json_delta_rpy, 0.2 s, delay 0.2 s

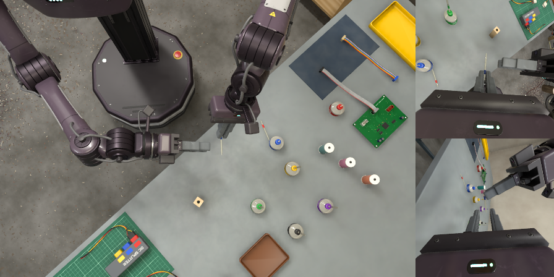R 500 281 150, 7 96 -26, 3 26 97, 24. L 467 332 153, 40 -27 -88, -4 -96 28, 4. Camera 607 281 994, -15 1 -99, 8 100 0

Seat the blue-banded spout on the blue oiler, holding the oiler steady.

{"left": {"grip": 0.00}}
